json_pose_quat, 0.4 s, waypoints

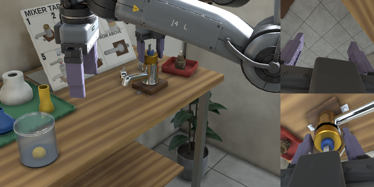R 340 -409 971, 0 0 -100, 81 59 0, 63. L 427 114 1134, 0 0 -100, 0 -100 0, 94. Base. Camera 238 740 1453, 11 -87 -48, -99 -12 0
{"right": {"position": [0.340, -0.409, 0.971], "rotation": [0.003, -0.454, -0.891, 0.000], "gripper": 0.063}, "left": {"position": [0.427, 0.114, 1.134], "rotation": [0.000, 1.000, 0.000, 0.000], "gripper": 0.094}, "base": [0.000, 0.000, 0.000]}

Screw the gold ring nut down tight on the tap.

{"right": {"position": [0.341, -0.410, 0.972], "rotation": [0.002, -0.134, -0.991, 0.001]}}
